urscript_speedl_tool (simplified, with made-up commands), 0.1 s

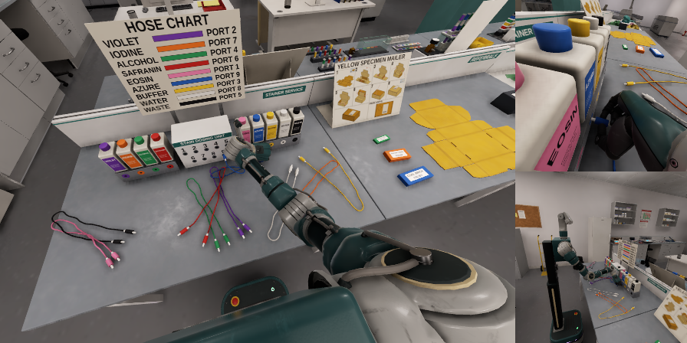R 10 664 554, -7 88 47, 99 -1 16, 0, tips 15 37 106, 18 58 108, 6 45 62, -10 43 56, -22 42 51. Base. Head -15 56. Camera 1512, 0 83 56, 100 0 0

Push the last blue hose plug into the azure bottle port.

speedl(in_tool([0.029, -0.005, 0.011, -0.06, 0.00, 0.10]), a=5)
rq_move(255)
set_thumb([0.000, 0.000, 0.000])
set_index([0.000, 0.000, 0.000])
set_middle([0.000, 0.000, 0.000])
set_ring([0.000, 0.000, 0.000])
set_little([0.000, 0.000, 0.000])
set_base([0.000, 0.000, 0.00])
set_head([0.00, 0.00])
